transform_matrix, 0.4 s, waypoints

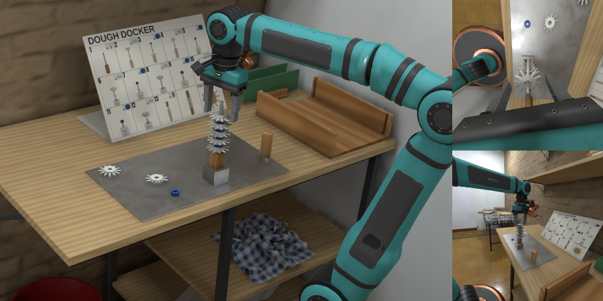R 416 118 1019, 0 0 -100, 96 26 0, 70. Camera -871 1191 1820, 67 -57 -48, -61 -79 8
matrix: -0.264 0.965 -0.002 0.416 0.965 0.264 0.003 0.118 0.003 -0.002 -1.000 1.019; gripper: 0.070

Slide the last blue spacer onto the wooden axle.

matrix: -0.417 0.909 -0.002 0.413 0.909 0.417 0.002 0.181 0.002 -0.001 -1.000 1.032
